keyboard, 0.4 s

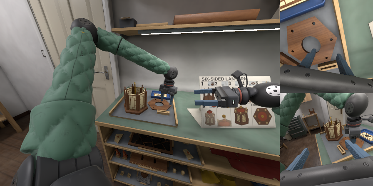R 264 203 380, -86 26 43, 45 0 89, 110. L 191 350 587, -1 100 0, 72 1 -70, 61. Base. Camera 419, 0 43 90, 100 1 0

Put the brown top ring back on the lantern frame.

R> r1 s1 L> d1 f2 s1
